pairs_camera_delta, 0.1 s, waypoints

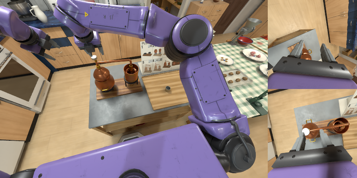R -201 -196 476, -8 13 99, 98 -19 10, 50. L -424 -196 471, -14 4 99, 28 -96 8, 60. Base. Camera 1449, 0 -54 -84

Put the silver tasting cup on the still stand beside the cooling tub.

R: position x=+65 y=+24 z=+10 rotation rx=+4.3 ry=+6.0 rz=+5.1 | L: position x=+0 y=-1 z=+0 rotation rx=+0.0 ry=-0.1 rz=+0.0 | base forward=+0 left=+0 turn_left=+0.0
